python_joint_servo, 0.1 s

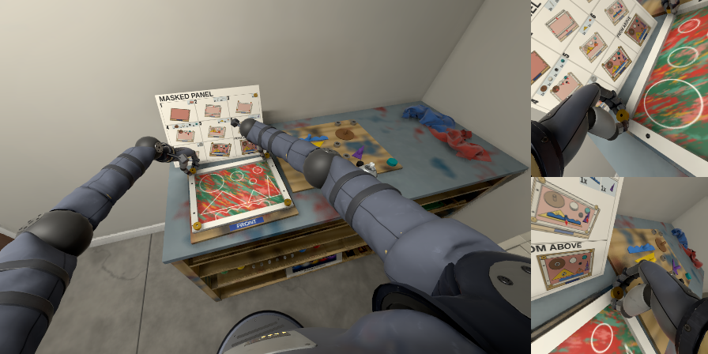R joints 68 6 -71 32 27 -77 89, 732 -213 918, 0 0 -100, 53 -85 -1, 19, tips 14 29 124, 23 62 125, 6 62 125, -10 41 58, -21 41 52. L joints 67 15 -70 40 77 -46 -19, 731 108 919, 0 0 -100, -79 61 0, 18, tips 16 -30 124, 23 -64 125, 6 -62 125, -10 -41 58, -22 -40 52. Torso joints 790. Base. Head -17 49. Camera 125 -23 1498, 63 -19 -75, -29 -96 0
right.servo_j([1.193, 0.105, -1.233, 0.550, 0.477, -1.350, 1.561])
right.gripper.move(0.019)
right.move_thumb(0.014, 0.029, 0.124)
right.move_index(0.023, 0.062, 0.125)
right.move_middle(0.006, 0.062, 0.125)
right.move_ring(-0.010, 0.041, 0.058)
right.move_little(-0.021, 0.041, 0.052)
left.servo_j([1.167, 0.254, -1.230, 0.703, 1.346, -0.795, -0.339])
left.gripper.move(0.018)
left.move_thumb(0.016, -0.030, 0.124)
left.move_index(0.023, -0.064, 0.125)
left.move_middle(0.006, -0.062, 0.125)
left.move_ring(-0.010, -0.041, 0.058)
left.move_little(-0.022, -0.040, 0.052)
torso.move(0.790)
base.move(0.000, 0.000, 0.000)
head.move(-0.296, 0.855)

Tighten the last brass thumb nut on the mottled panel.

right.servo_j([1.228, 0.006, -1.217, 0.357, 0.469, -1.351, 1.611])
right.gripper.move(0.004)
right.move_thumb(0.017, 0.044, 0.119)
right.move_index(0.022, 0.057, 0.123)
right.move_middle(0.006, 0.055, 0.122)
right.move_ring(-0.010, 0.041, 0.057)
left.servo_j([1.176, 0.213, -1.174, 0.595, 1.456, -0.850, -0.603])
left.gripper.move(0.003)
left.move_thumb(0.015, -0.044, 0.120)
left.move_index(0.022, -0.055, 0.122)
left.move_middle(0.006, -0.055, 0.122)
left.move_ring(-0.010, -0.042, 0.056)
left.move_little(-0.021, -0.041, 0.051)
head.move(-0.298, 0.855)
